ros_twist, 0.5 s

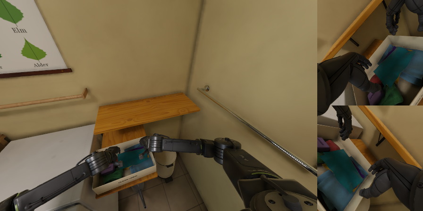R 516 -79 159, 7 2 -100, 96 26 8, 55, tips 13 6 105, 18 73 106, 3 73 105, -11 73 102, -24 75 92. L 511 82 161, 7 -2 -100, -96 25 -7, 55, tips 13 -5 105, 18 -73 105, 3 -73 105, -11 -74 102, -24 -75 92. Base. Head -20 35. Camera 137 -30 751, 76 -28 -58, -34 -94 0

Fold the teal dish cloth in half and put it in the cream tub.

right_twist: {linear: {x: -0.009, y: -0.007, z: 0.041}, angular: {x: -0.01, y: 0.02, z: 0.00}}
right_gripper: {position: 0.061}
right_thumb: {thumb_x: -0.001, thumb_y: -0.006, thumb_z: 0.000}
right_index: {index_x: 0.000, index_y: 0.006, index_z: 0.000}
right_middle: {middle_x: 0.000, middle_y: 0.006, middle_z: 0.000}
right_ring: {ring_x: 0.000, ring_y: 0.006, ring_z: 0.000}
right_little: {little_x: 0.000, little_y: 0.004, little_z: -0.002}
left_twist: {linear: {x: -0.010, y: 0.018, z: 0.041}, angular: {x: 0.01, y: 0.02, z: 0.00}}
left_gripper: {position: 0.062}
left_thumb: {thumb_x: 0.000, thumb_y: 0.006, thumb_z: 0.000}
left_index: {index_x: 0.000, index_y: -0.009, index_z: 0.000}
left_middle: {middle_x: 0.000, middle_y: -0.008, middle_z: 0.000}
left_ring: {ring_x: 0.002, ring_y: -0.006, ring_z: 0.000}
left_little: {little_x: 0.000, little_y: -0.006, little_z: -0.002}
cmd_vel: {linear: {x: 0.000, y: 0.000}, angular: {z: 0.000}}
head: {pan: 0.00, tilt: 0.00}
